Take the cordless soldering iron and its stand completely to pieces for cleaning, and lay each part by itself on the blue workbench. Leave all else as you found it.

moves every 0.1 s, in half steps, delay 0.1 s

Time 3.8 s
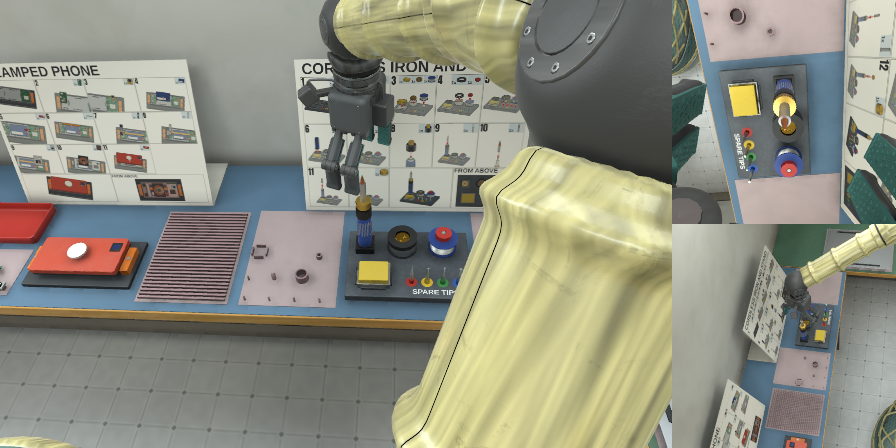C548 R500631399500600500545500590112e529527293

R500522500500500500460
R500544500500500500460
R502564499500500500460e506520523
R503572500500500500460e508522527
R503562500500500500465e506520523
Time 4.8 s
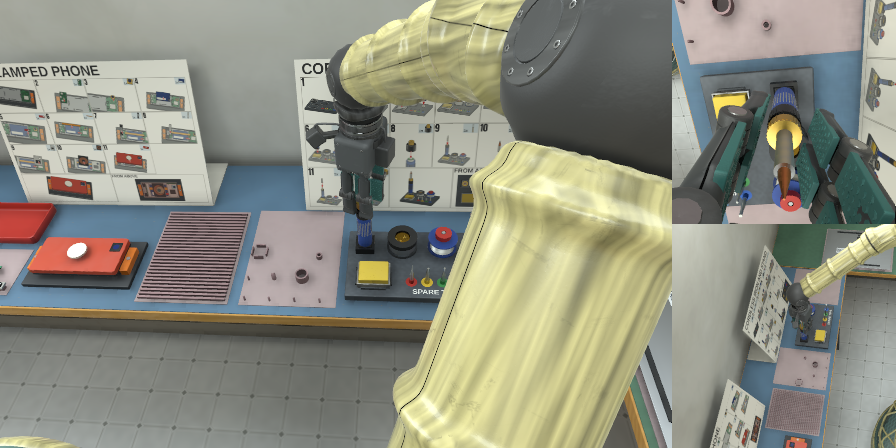C548 R501650399500600500545500589034e530533300

R500500500500500500466
hold
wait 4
R500504500
R500508500
R500508500500494500500
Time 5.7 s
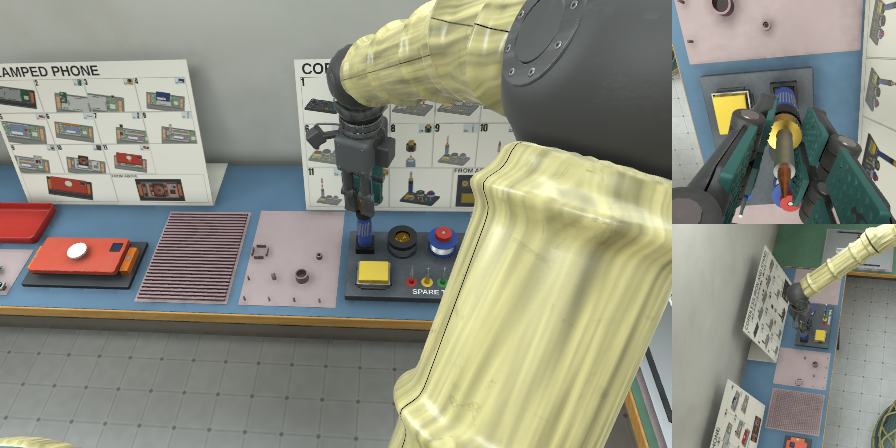C548 R501650399500600500545500589022e530533300

R500508500500488500500
R499508498500484500500
R499508498500480500500
R500508500500478500500e521514504
R500506500500474500500
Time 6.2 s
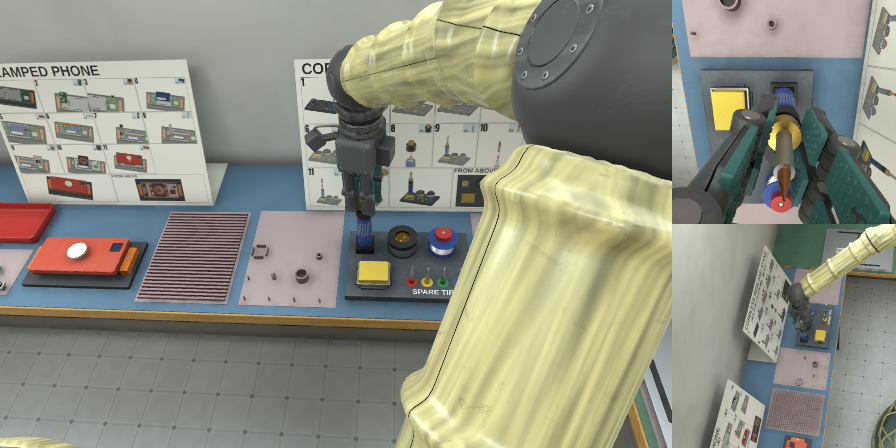C548 R501650399500600500533500594021e533534300

R500502500500466500500
R500498500500456500500
R500498500500432500500e550530502
R500498500500404500500
R502498499500392500500e569550504
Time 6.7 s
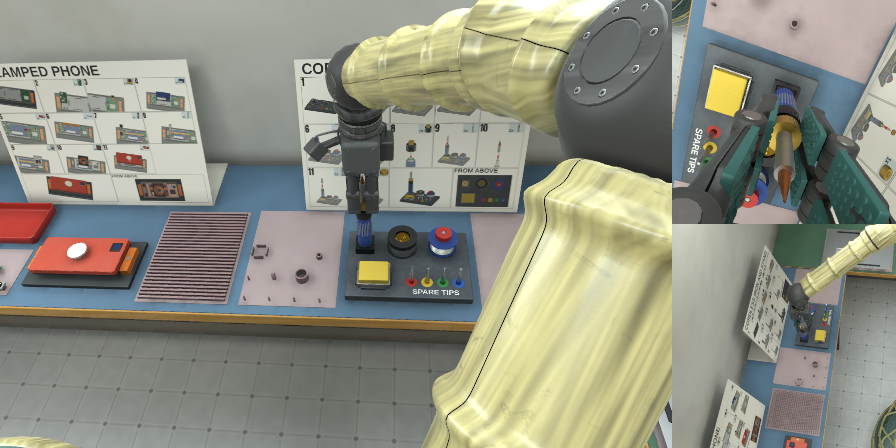C548 R501650399500600500488500599020e543541300

R499498498500390500500
R499496498501390502500e559552504
R499496498501390502500
R500496500500392500500e551552506
R499496498500392500500
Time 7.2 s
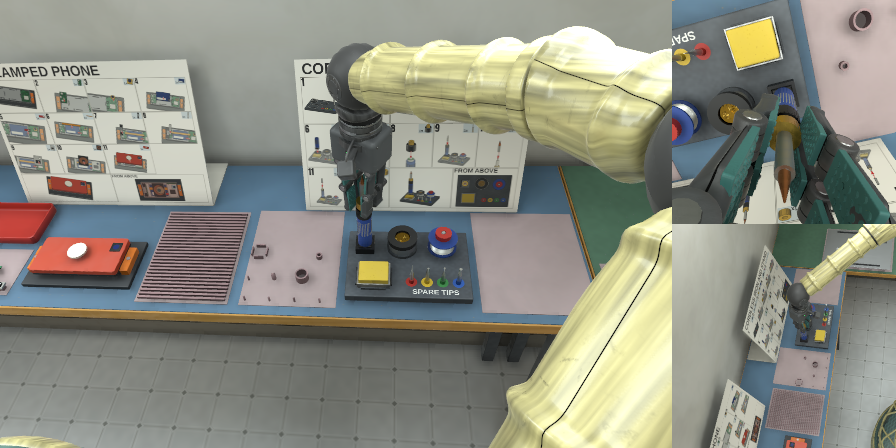C548 R501650399500600500409500541020e558554302

R499496498501390502500e542550505
R499496498501390502500
R499496498501392502500e533548507
R499496498501392502500
R499496498501390502500e529546505
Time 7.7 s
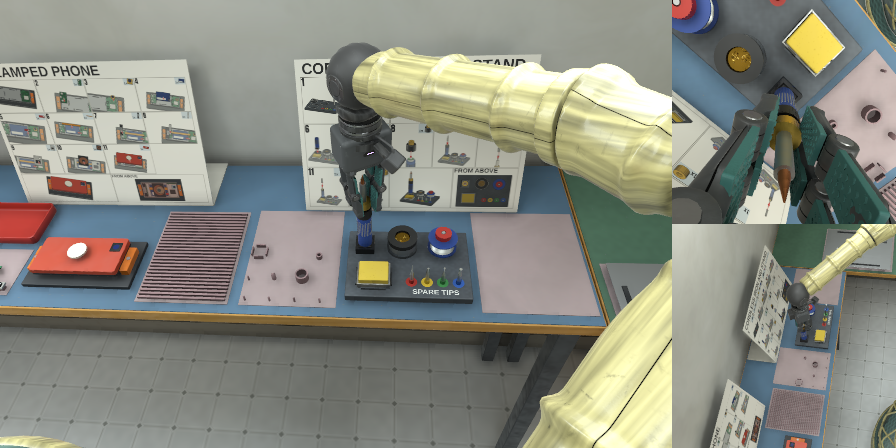C548 R501650399500600500417500445020e567566303

R499496498500390500500e528548506
R499496498501392502500
R499496498501392502500e521538504
R499496498500390500500e519540505
R499496498500390500500
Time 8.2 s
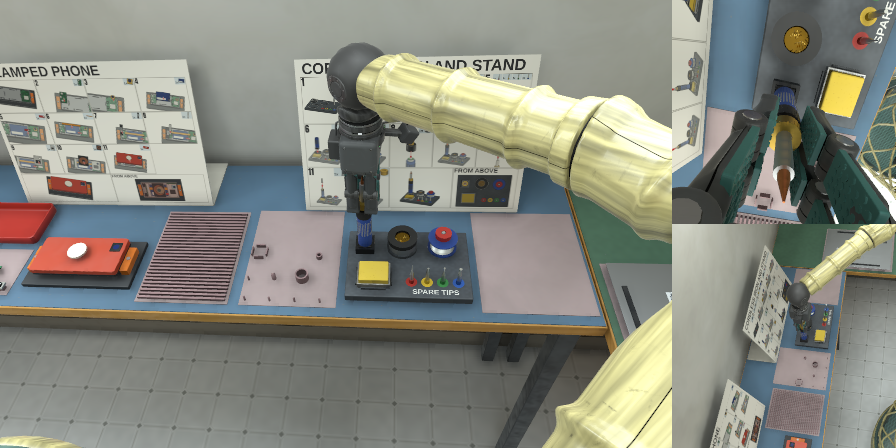C548 R501650399500600500503500400020e573578305

R499496498501394502500e517536505
R499496498501396502500
R499496498501396502500e514534504
R499496498501396502500
R499496498501396502500e511532504
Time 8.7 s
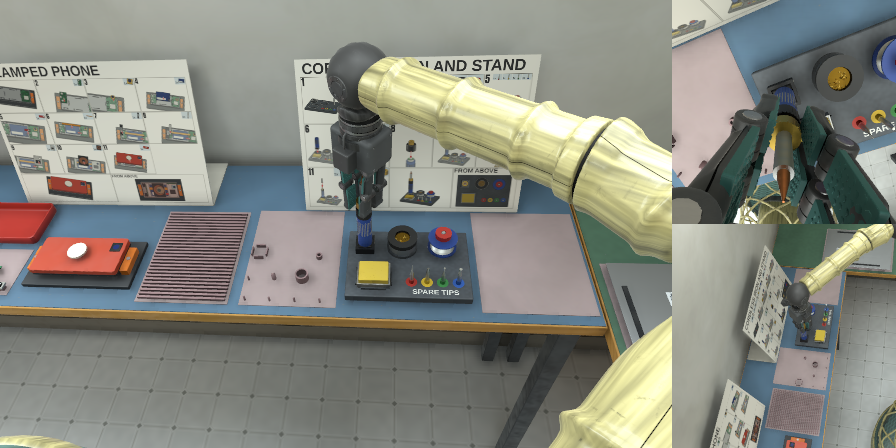C548 R501650399500600500585500448020e576586307

R499496498501398502500e511534504
R500496497501426502500
R499496498501468502500
hold
hold
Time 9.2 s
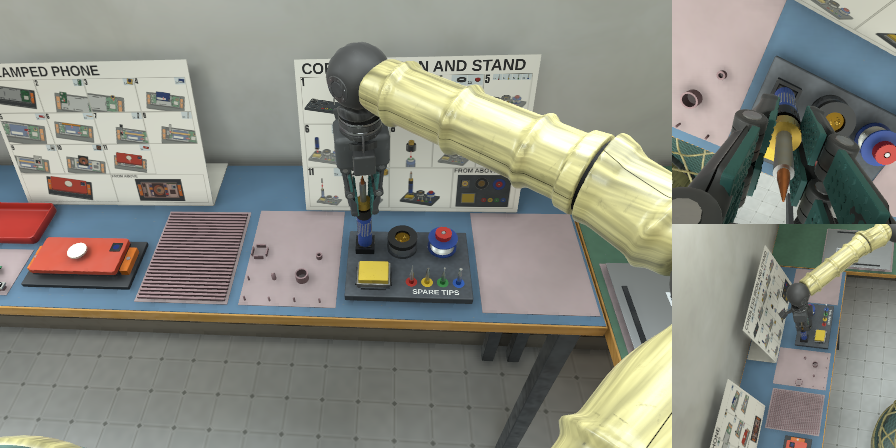C548 R501650399500600500600500507020e577591307

R499496498500500500514
hold
hold
hold
R500500500498514501500
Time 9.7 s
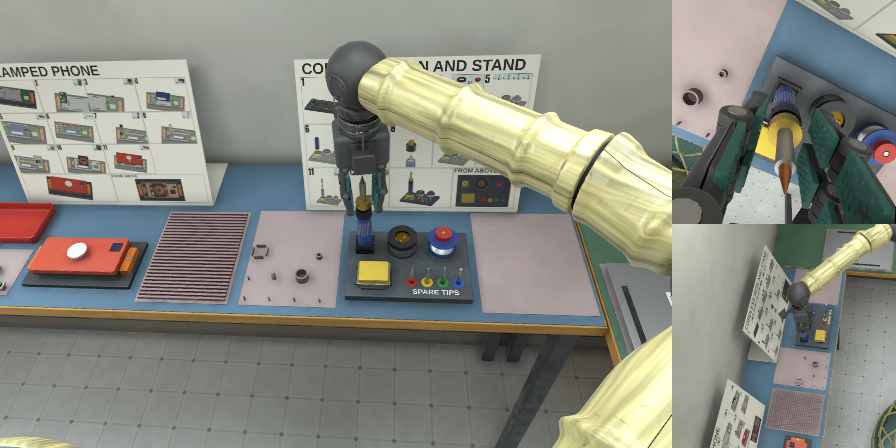C548 R501650399500600500600500507034e577590307

R500500500498552501500e499490496
R500500500500586500500e496482495
R500500500500602500500
R500498500500604500500e491468495
R499498498500604500500e491472495
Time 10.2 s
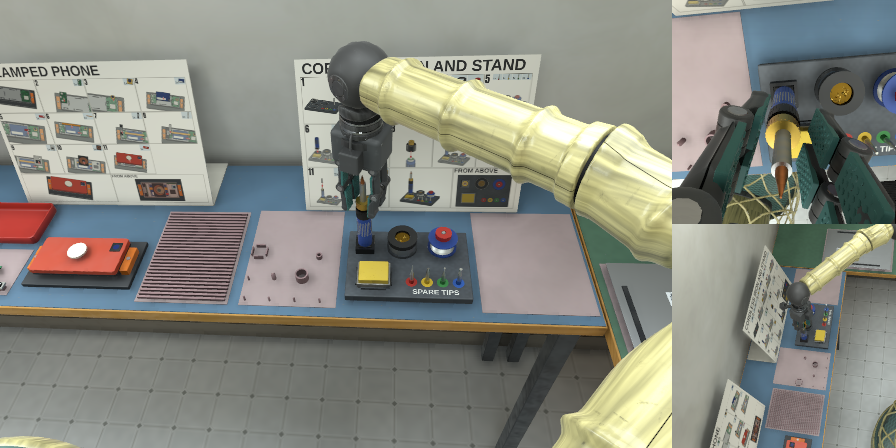C548 R501650399500600500584500446034e576586306

R499500498498604501500
R500500500497606500500e486466496
R498498501499608498500e485466497
R498500501500610500500
R500500500500610500500e482462494
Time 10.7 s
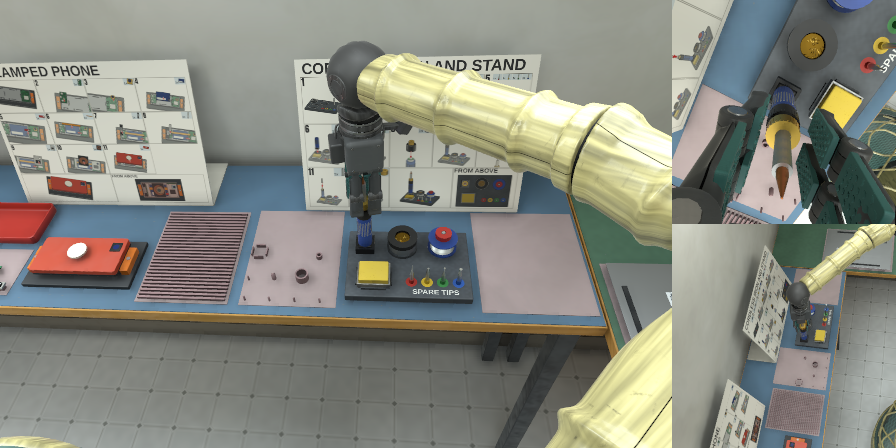C548 R501650399500600500491500400034e572575304

R500498500499610498500
R500500500497610500500e478462495
R498498501500608500500
R500498500500608500500e475458491
R499498498500610500500e474458493
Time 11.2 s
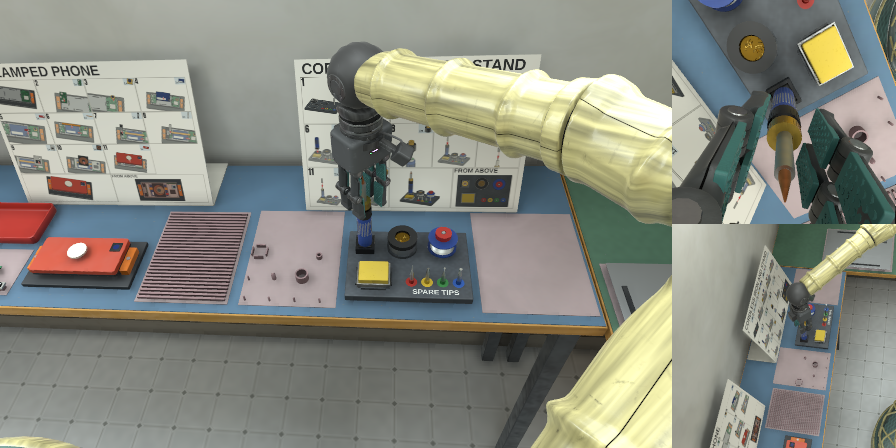C548 R501650399500600500411500455034e566564303

R500498500498610501500
R500498500498608501500e467454493
R500498500499608498500e462454494
R500500500499610498500
R498500501500610500500e454452493
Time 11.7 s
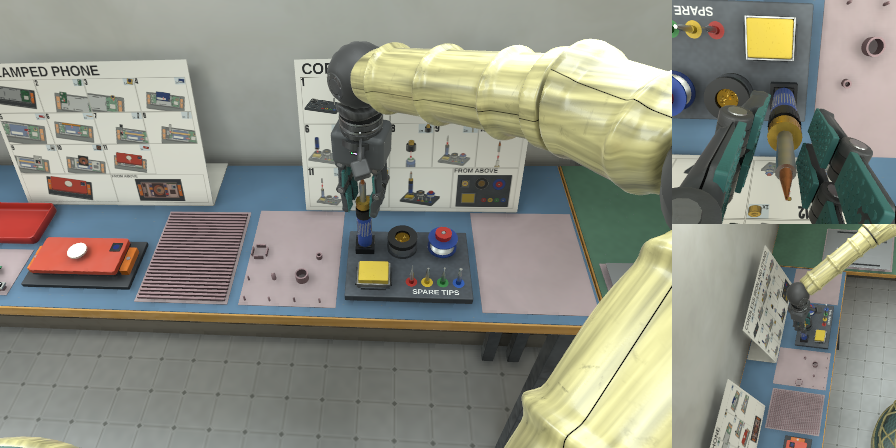C548 R501650399500600500415500553034e556551301

R497498500500610500500
R500500500500608500500e447452494
R500498500499608498500
R499500498497608500500e438456495
R500498500500610500500
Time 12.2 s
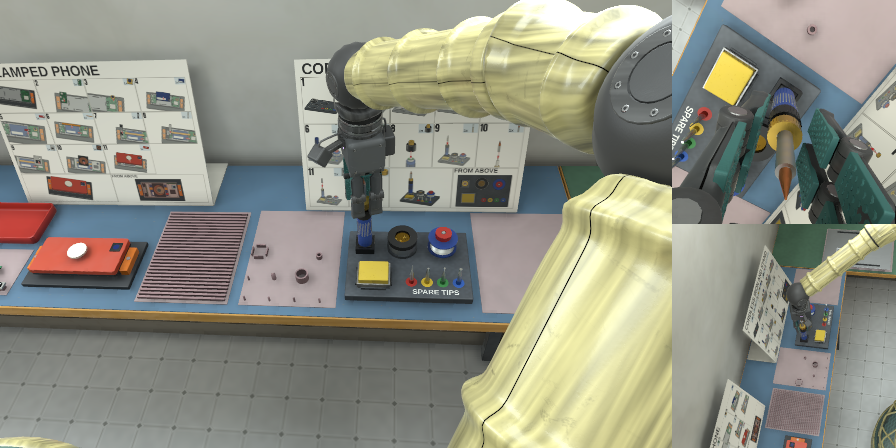C548 R501650399500600500500500600034e540539300

R502500499500604500500e433460496
R500498500500568500500
R498500501500526500500
hold
R500500500
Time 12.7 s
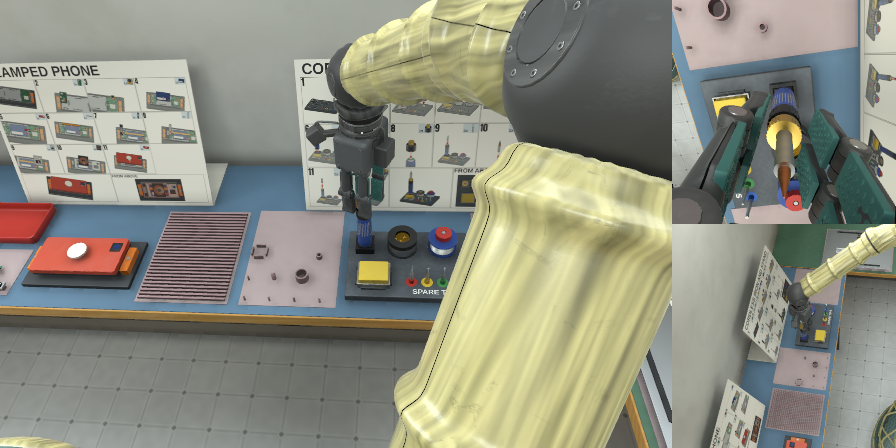C548 R501650399500600500549500587034e531533300

hold
hold
R500500500500500500466
hold
hold
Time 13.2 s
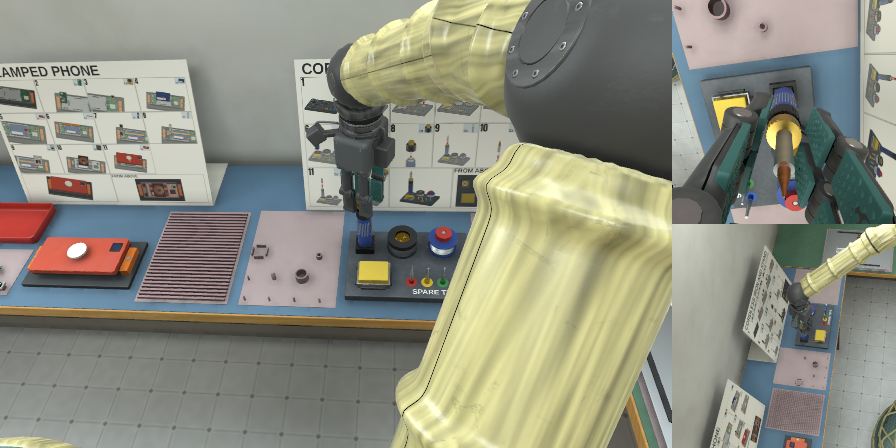C548 R501650399500600500549500587020e531533300

hold
R500500500500480500500
R500498500500436500500e547526501
R500498500500404500500e571540503
R500498500501392502500
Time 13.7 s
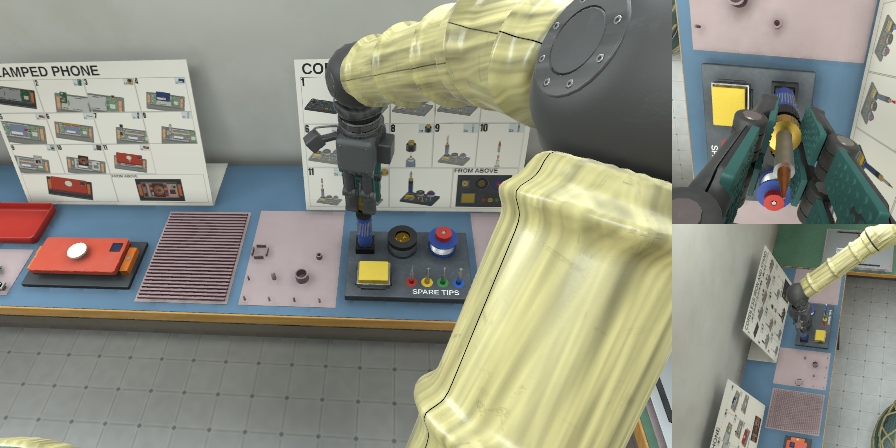C548 R501650399500600500511500599020e539538300

R499498498501390502500e569548504
R499498498500390500500e567552504
R499498498501390502500
R499498498501392502500e555552505
R499498498501392502500
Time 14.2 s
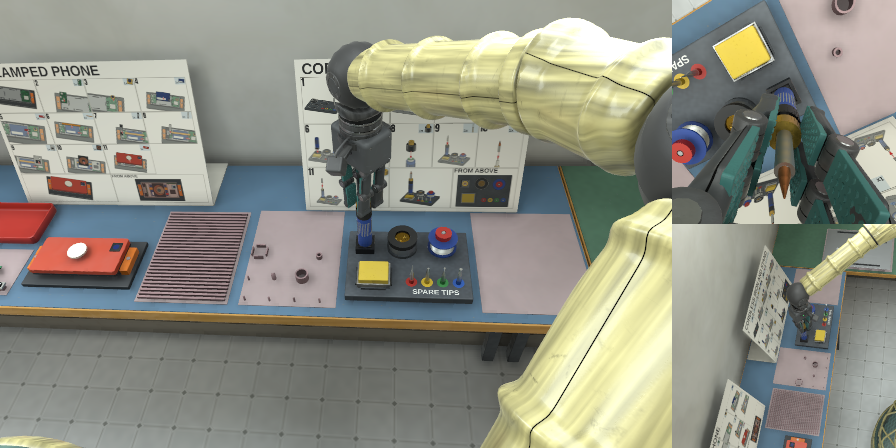C548 R501650399500600500421500561020e555550301

R499498498501390502500e548552506
R499498498501390502500
R499498498501390502500e539550508
R499498498501390502500e536552507
R499498498501390502500e533550507
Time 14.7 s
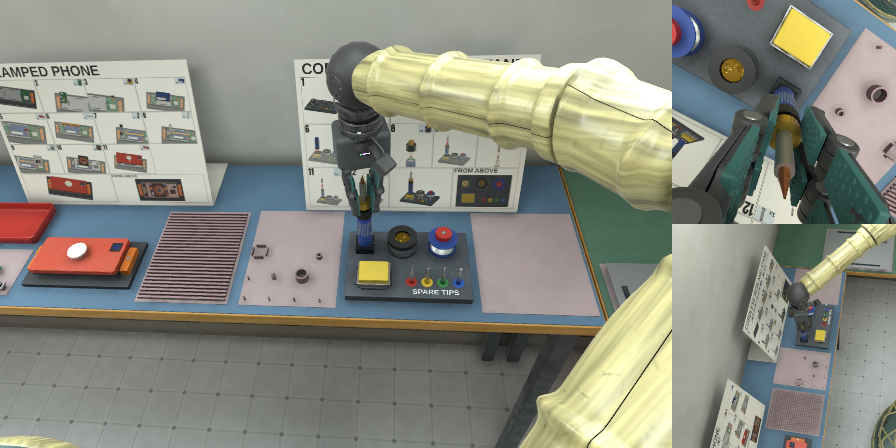C548 R501650399500600500407500464020e565563303

R499498498500390500500
R499498498500392500500e525544509
R499498498501392502500
R500496500501390502500e522542505
R499496498500390500500e519540505
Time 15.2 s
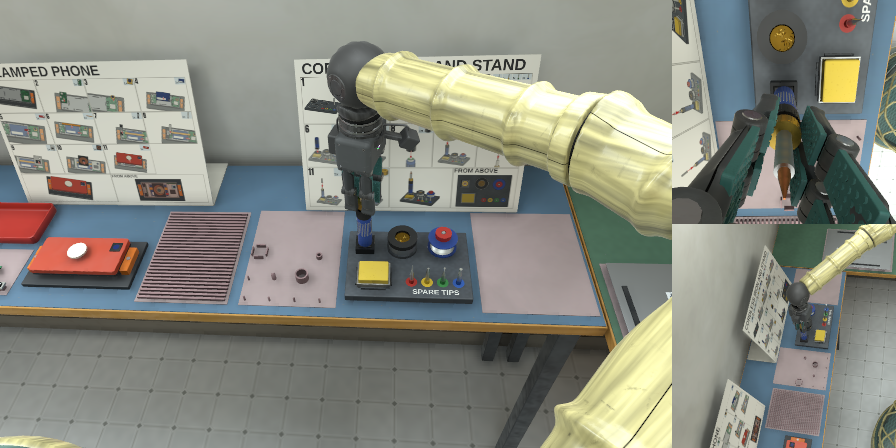C548 R501650399500600500481500402020e572575304

R499496498500392500500
R499496498501396502500e513536507
R499496498501396502500
R500496500501396502500e512534506
R499496498503396500500e512534506
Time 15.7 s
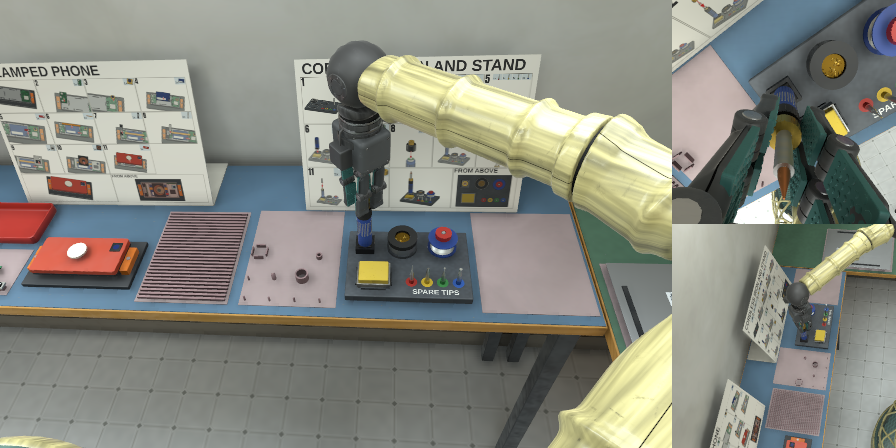C548 R501650399500600499571500430020e575584306

R499496498503396500500
R500496500501394502500e511532504
R500496500501402502500
R499496498501438502500
hold
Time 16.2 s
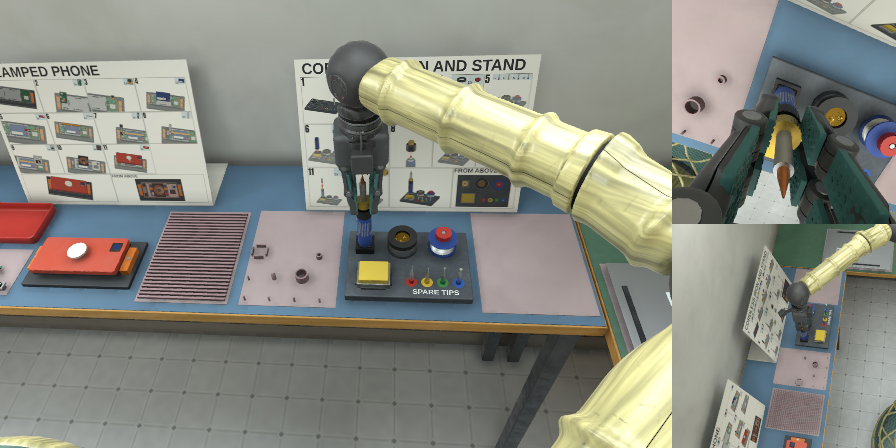C548 R501650399500600500600500507020e577591307

hold
hold
R497496500500500500514
hold
hold
hold
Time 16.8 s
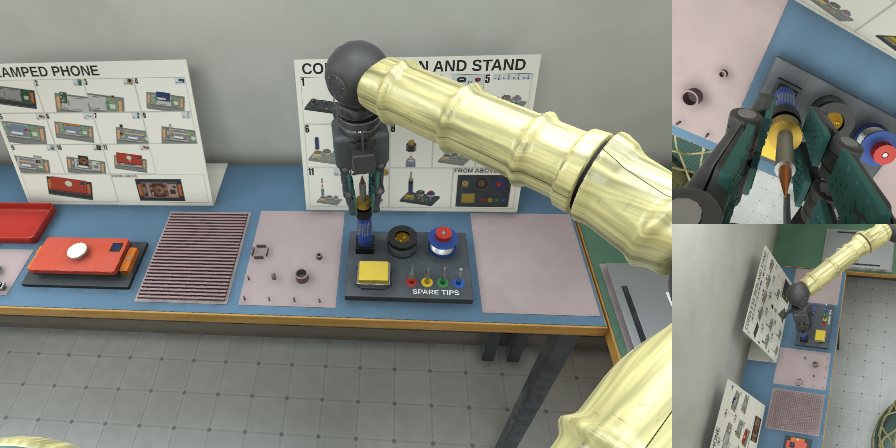C548 R501649399501600500600499508034e577590307

R503502500500524503500e502504499
R500500500498564501500
R500500500500594500500e495480497
R497498500500604500500
R500500500498604501500e492472493
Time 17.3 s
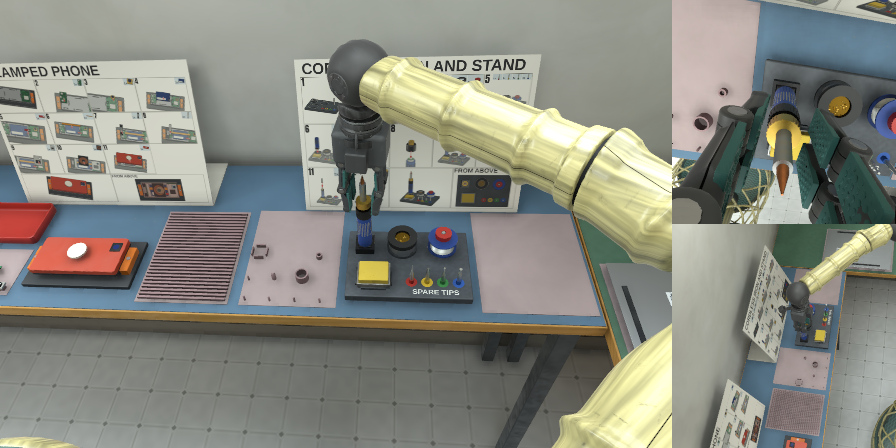C548 R501649399500600500591500459034e576587306

R500500500497604500500e489470496
R499500498499604498500
R500500500499604498500e488466494
R500498500500604500500
R500498500500606500500e487466493
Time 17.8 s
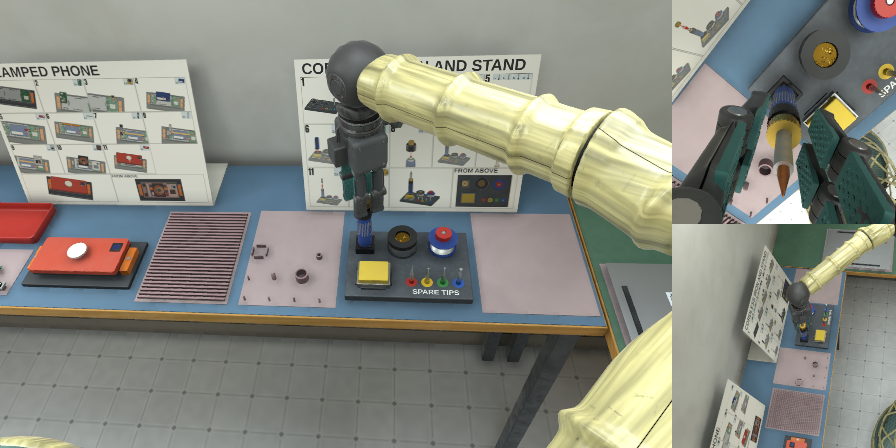C548 R501650399500600500518500402034e573578305

R497498500500608500500
R497500500498610501500e481462495
R500498500498610501500e481464495
R503498500499610498500
R502500499499608498500e474458493
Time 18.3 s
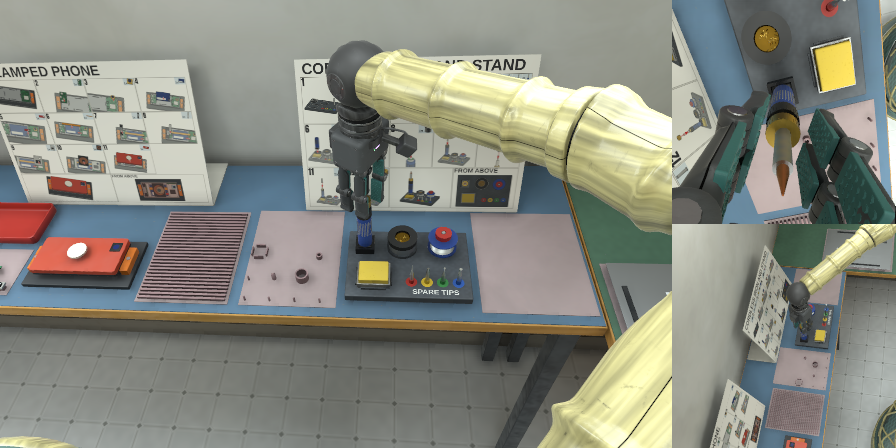C548 R501650399500600500426500433034e568567303

R497498500500608500500
R500500500498610501500e471458492
R500498500498610501500e468456495
R500500500499610498500e463454496
R500498500499608498500
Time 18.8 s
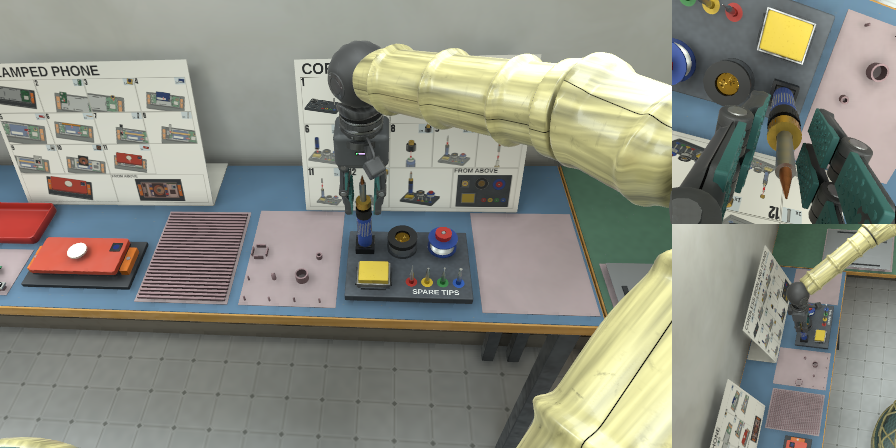C548 R501650399499600500404499528034e559555302

R499498498500608500500e455452492
R499498498500610500500
R500500500500610500500e447454494
R498498501500608500500
R500500500498608501500e439454497
